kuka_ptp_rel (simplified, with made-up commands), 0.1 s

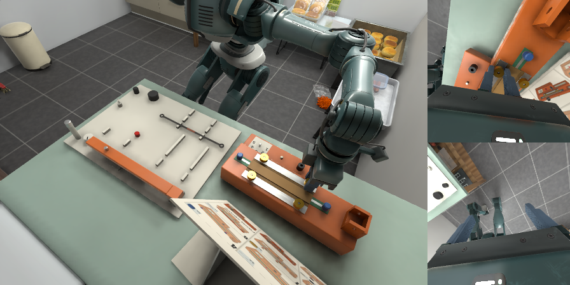R joints 147 49 -115 110 -50 97 -124, 357 -214 268, 0 0 -100, 0 -100 0, 110. L joints 69 98 -65 72 -89 95 -84, 294 681 82, 0 0 -100, 86 50 0, 22. Torso joints 252. Base. Camera 649 726 561, -41 -46 -79, -77 64 2

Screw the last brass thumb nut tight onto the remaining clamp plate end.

L: PTP_REL {A1 -0.66, A2 0.10, A3 0.48, A4 0.08, A5 0.16, A6 -0.20, A7 -12.00}
L: GRIP(0.3)
